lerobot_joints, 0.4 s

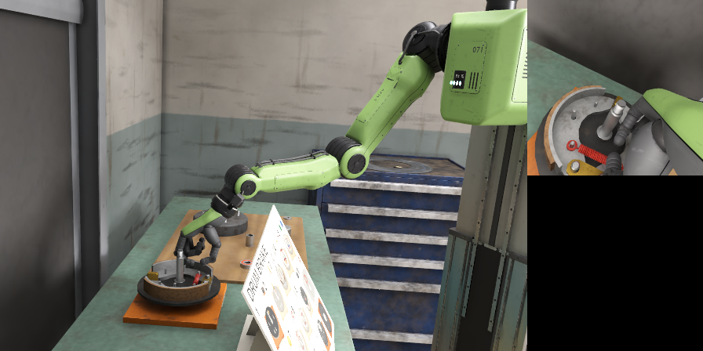R joints 28 9 57 -53 35, 635 -254 910, 3 21 -98, 84 -54 -9, 3, tips 18 33 106, 18 60 108, 7 43 69, -10 41 61. Torso joints 896. Base. Camera 1064 737 1380, -50 -84 -22, -87 50 6
{"j1.pos": 28.1, "j2.pos": 9.0, "j3.pos": 57.4, "j4.pos": -53.0, "j5.pos": 34.9, "grip.pos": 4, "thumb_x.pos": 18.3, "thumb_y.pos": 33.5, "thumb_z.pos": 106.4, "index_x.pos": 18.5, "index_y.pos": 60.4, "index_z.pos": 107.9, "middle_x.pos": 6.7, "middle_y.pos": 43.5, "middle_z.pos": 69.0, "ring_x.pos": -9.8, "ring_y.pos": 40.9, "ring_z.pos": 61.1, "t1.pos": 896.1, "forward.pos": 0.0, "left.pos": 0.0, "turn_left.pos": 0.0}

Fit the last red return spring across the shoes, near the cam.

{"j1.pos": 27.1, "j2.pos": 9.7, "j3.pos": 68.8, "j4.pos": -63.5, "j5.pos": 36.1, "grip.pos": 4, "thumb_x.pos": 17.2, "thumb_y.pos": 33.4, "thumb_z.pos": 106.5, "index_x.pos": 18.5, "index_y.pos": 60.4, "index_z.pos": 107.9, "middle_x.pos": 5.7, "middle_y.pos": 43.4, "middle_z.pos": 73.8, "ring_x.pos": -9.8, "ring_y.pos": 40.4, "ring_z.pos": 65.3, "t1.pos": 896.1, "forward.pos": 0.0, "left.pos": 0.0, "turn_left.pos": 0.0}
